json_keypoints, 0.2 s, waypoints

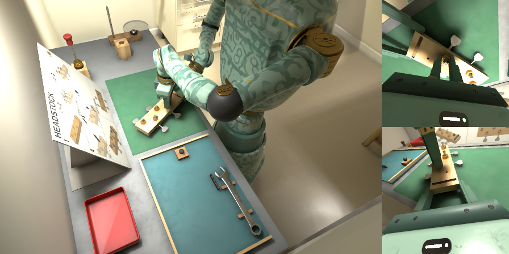R 353 -64 25, 80 49 -34, 52 -85 0, 63. L 417 -10 52, 1 0 -100, 61 79 0, 18. Base. Camera 642 603 751, -29 -54 -79, -90 42 5
{"right": {"points": [257.1, -122.8, 65.8, 331.6, -28.5, 24.8, 374.9, -99.2, 24.8]}, "left": {"points": [416.0, -10.4, 172.2, 428.5, 4.6, 52.3, 405.0, -25.5, 52.1]}, "base": [0.0, 0.0, 0.000]}

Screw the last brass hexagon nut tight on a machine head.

{"right": {"points": [257.7, -123.4, 65.4, 334.5, -33.1, 24.4, 372.8, -95.2, 24.4]}, "left": {"points": [415.4, -10.3, 171.8, 423.1, -2.3, 51.9, 409.7, -17.3, 51.7]}}
